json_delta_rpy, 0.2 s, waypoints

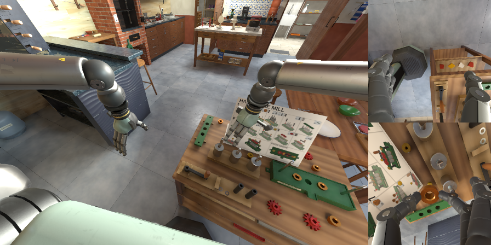R 570 -167 207, 1 1 -100, -80 60 0, 29, tips 0 -24 144, 23 78 145, 0 23 146, -23 86 142. L 414 315 222, 0 -1 -100, 94 -35 1, 126, tips 0 76 145, 23 -74 147, 0 -74 147, -23 -74 147. Base. Camera 134 18 678, 68 15 -72, 22 -98 0

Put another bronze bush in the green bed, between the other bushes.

{"right": {"position": {"x": -20.2, "y": -51.3, "z": -2.7}, "rotation": {"roll": 0.0, "pitch": 0.0, "yaw": -3.0}, "grip": 0.11, "thumb": {"thumb_x": 0.0, "thumb_y": 15.3, "thumb_z": -5.0}, "index": {"index_x": 0.0, "index_y": -0.1, "index_z": 0.1}, "middle": {"middle_x": 0.0, "middle_y": -23.3, "middle_z": -8.4}, "ring": {"ring_x": 0.0, "ring_y": 3.8, "ring_z": -2.9}}, "left": {"position": {"x": -0.4, "y": 0.5, "z": 0.0}}, "base": {"forward": 0.1, "left": 0.3, "turn_left": 0.0}}
